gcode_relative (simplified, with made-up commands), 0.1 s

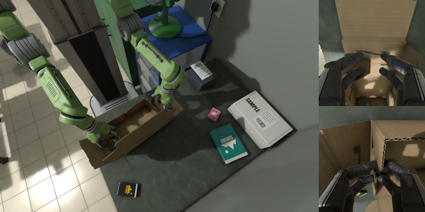R 487 -105 46, 35 19 -92, -17 98 14, 0, tips 17 6 138, 18 18 144, -18 11 146, -18 -1 140. L 446 180 54, 2 -21 -98, 99 12 0, 34, tips 18 25 146, 18 -25 146, -18 -27 147, -18 25 147. Base. Camera 726 -10 799, -35 23 -91, 51 86 2

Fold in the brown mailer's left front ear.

T2 G91 G1 X1.9 Y-13.0 Z0.3 A0.6 B0.2 C0.2 S33.6
